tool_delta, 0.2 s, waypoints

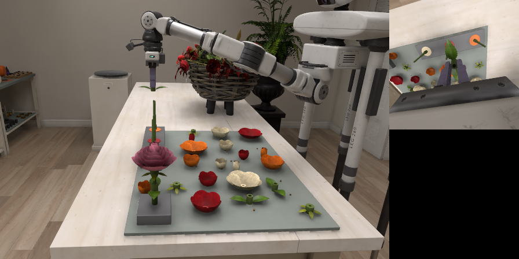R -150 217 1119, -1 100 0, -10 0 99, 15. Base. Camera 1381, 1 33 94, 100 -4 0

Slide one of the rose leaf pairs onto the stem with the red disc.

R500500501500500500499 B500500500
